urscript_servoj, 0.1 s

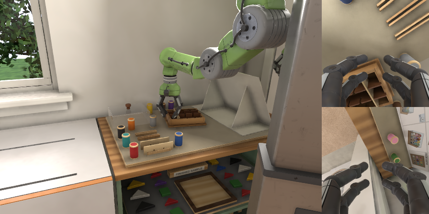R joints -9 37 36 25 159 99 54, 709 -52 251, 22 20 -96, -27 95 14, 24, tips 18 -20 147, 18 20 147, -18 20 147, -18 -20 147. L joints 43 -20 60 52 144 112 11, 363 460 96, 0 -1 -100, -2 100 -1, 28, tips 18 22 147, 18 -22 147, -18 -22 146, -18 22 146. Torso joints 835. Base. Camera -588 233 494, 90 26 -35, 28 -96 1
servoj([-0.1635, 0.6440, 0.6217, 0.4297, 2.7715, 1.7341, 0.9473]) # right
rq_move(207) # right
set_thumb([0.018, -0.020, 0.147]) # right
set_index([0.018, 0.020, 0.147]) # right
set_middle([-0.018, 0.020, 0.147]) # right
set_ring([-0.018, -0.020, 0.147]) # right
servoj([0.7578, -0.3433, 1.0395, 0.8995, 2.5163, 1.9526, 0.1984]) # left
rq_move(199) # left
set_thumb([0.018, 0.022, 0.147]) # left
set_index([0.018, -0.022, 0.147]) # left
set_middle([-0.018, -0.022, 0.146]) # left
set_ring([-0.018, 0.022, 0.146]) # left
set_torso([0.835])
set_base([0.000, 0.000, 0.0000])

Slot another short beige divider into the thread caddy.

servoj([-0.1636, 0.6427, 0.6227, 0.4304, 2.7711, 1.7340, 0.9477]) # right
rq_move(208) # right
set_thumb([0.018, -0.020, 0.146]) # right
servoj([0.8324, -0.4360, 1.0908, 0.9360, 2.5151, 1.9447, -0.0426]) # left
rq_move(198) # left
set_thumb([0.019, 0.022, 0.146]) # left
set_index([0.018, -0.022, 0.146]) # left
set_ring([-0.018, 0.023, 0.146]) # left
set_base([0.000, 0.000, 0.0001])
